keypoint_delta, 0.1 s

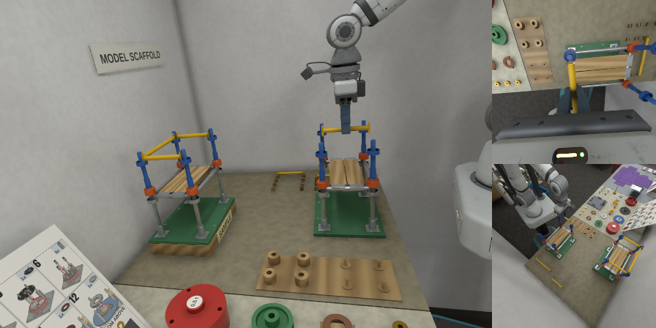R 224 211 724, 0 100 0, 24 0 97, 11. Base. Camera 1317, -5 35 94, 99 14 0

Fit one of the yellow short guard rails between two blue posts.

R501505498502500510497500490 B500500500
